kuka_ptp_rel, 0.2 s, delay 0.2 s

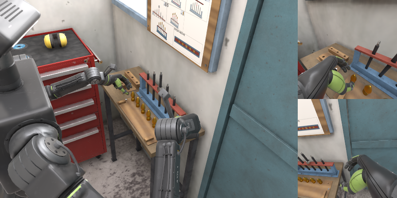R joints 39 52 -31 127 53 -68 80, 476 -135 239, 12 67 -74, 98 -18 0, 40, tips 15 19 124, 24 75 125, 6 74 125, -10 40 66, -22 39 60. L joints -2 37 -1 116 13 -63 86, 500 344 73, 52 -38 -76, -60 -80 0, 37, tips 15 -21 124, 24 -73 125, 6 -73 125, -10 -40 66, -21 -39 60. Torso joints 429. Base. Camera 78 -614 818, 39 69 -61, 87 -49 1

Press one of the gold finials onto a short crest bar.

R: PTP_REL {A1 -0.01, A2 0.01, A3 0.01, A4 0.06, A5 -0.01, A6 -0.02, A7 0.04}
R: GRIP(41.0)
L: PTP_REL {A1 0.01, A2 0.00, A3 0.00, A4 -0.07, A5 0.01, A6 0.08, A7 -0.01}
L: GRIP(37.6)
